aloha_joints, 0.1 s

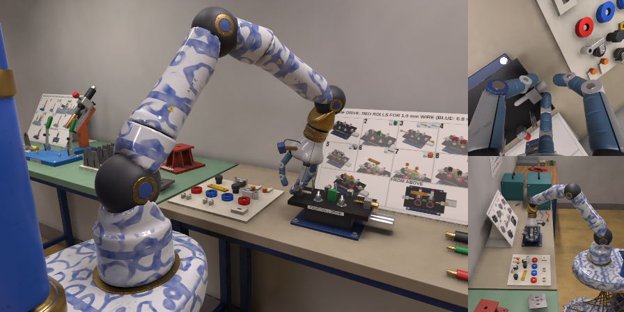R joints 10 33 -23 94 32 70 -76, 499 -135 74, 0 35 -94, 87 47 17, 27, tips 0 -22 146, 18 10 146, -19 11 146. Torso joints 502. Base. Camera -300 -450 389, 82 52 -26, 53 -85 -2
[0.180, 0.575, -0.398, 1.632, 0.552, 1.229, -1.318, 0.19, 0.000, -0.022, 0.146, 0.018, 0.010, 0.146, -0.019, 0.011, 0.146, 0.502, 0.000, 0.000, 0.000]

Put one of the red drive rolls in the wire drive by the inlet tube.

[0.115, 0.494, -0.419, 1.695, 0.527, 1.170, -1.231, 0.25, 0.000, -0.027, 0.146, 0.023, 0.014, 0.146, -0.023, 0.014, 0.146, 0.502, 0.000, 0.000, 0.000]
